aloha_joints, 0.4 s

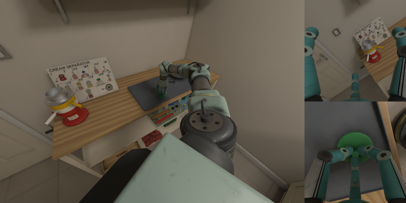R joints 68 73 -85 60 -113 87 40, 423 -650 38, 0 0 -100, -20 98 0, 10, tips 0 -13 146, 12 7 146, -11 6 146. L joints 65 60 -15 143 -133 79 -68, 440 185 518, 80 -60 -9, -60 -80 3, 142, tips 0 82 147, 71 -41 147, -71 -41 147. Torso joints 380. Base. Head -52 45. Camera 75 -65 616, 43 -55 -71, -79 -62 0
[1.132, 1.039, -0.255, 2.503, -2.315, 1.376, -1.190, 1.00, 0.000, 0.082, 0.147, 0.071, -0.041, 0.147, -0.071, -0.041, 0.147, 1.189, 1.272, -1.478, 1.048, -1.973, 1.514, 0.694, 0.07, 0.000, -0.013, 0.146, 0.012, 0.007, 0.146, -0.011, 0.006, 0.146, 0.380, 0.000, 0.000, 0.000, -0.906, 0.787]

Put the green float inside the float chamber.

[1.130, 1.040, -0.254, 2.503, -2.314, 1.375, -1.190, 1.00, 0.000, 0.082, 0.147, 0.071, -0.041, 0.147, -0.071, -0.041, 0.147, 1.331, 1.402, -1.444, 1.387, -2.182, 1.599, 0.864, 0.00, 0.000, -0.003, 0.141, -0.001, -0.001, 0.138, 0.003, -0.001, 0.138, 0.380, 0.000, 0.000, 0.000, -0.905, 0.787]
